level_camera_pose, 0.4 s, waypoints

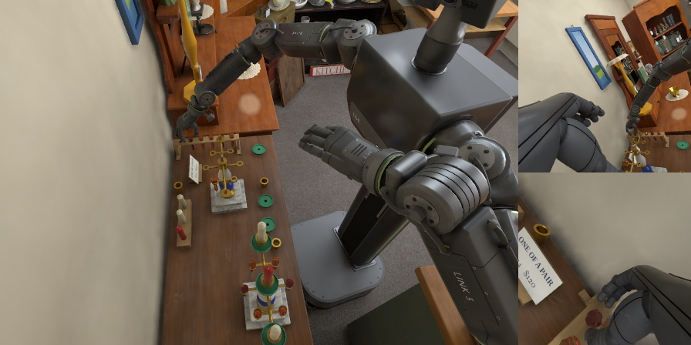R -281 854 784, 0 100 0, -92 0 -39, 34, tips 13 16 105, 20 62 105, 5 63 105, -8 34 56, -18 32 50. L 128 389 317, -12 88 46, 67 42 -62, 81, tips 13 10 103, 18 -89 104, 3 -90 105, -11 -90 102, -24 -88 86. Base. Camera 951, 0 81 58, 100 0 0
R430713446500600500408500461034t500500500i500500500m500500500r500500500l500500500 L532597329488588546567542438081t500500500i500500500m500500500r500500500l500500500 B500500500

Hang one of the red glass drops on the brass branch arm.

R430716446500600500408500461021t500507500i500492500m500493500
